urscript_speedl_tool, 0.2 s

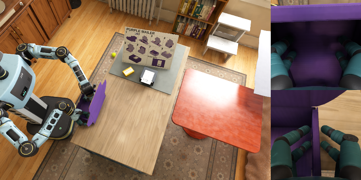R -278 1270 340, 71 65 -28, -30 -9 -95, 20, tips 18 -19 131, 19 17 131, -19 18 131, -19 -18 131. L -263 1293 510, 1 100 0, 95 -1 -31, 86, tips 19 51 131, 19 -51 131, -19 -51 131, -19 52 131. Base. Camera 2094, 4 90 43, 100 -5 0

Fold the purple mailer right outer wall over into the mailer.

speedl(in_tool([0.051, -0.010, -0.017, 0.30, -0.20, 0.16]), a=5) # right
rq_move(214) # right
set_thumb([0.001, 0.015, 0.000]) # right
set_index([0.000, -0.013, 0.000]) # right
set_middle([0.000, -0.012, 0.003]) # right
set_ring([0.000, 0.009, 0.001]) # right
speedl(in_tool([0.001, 0.001, -0.095, 0.00, 0.00, 0.00]), a=5) # left
rq_move(64) # left
set_thumb([0.000, 0.000, 0.000]) # left
set_index([0.000, 0.000, 0.000]) # left
set_middle([0.000, 0.000, 0.000]) # left
set_ring([0.000, 0.000, 0.000]) # left
set_base([0.000, 0.000, 0.00])
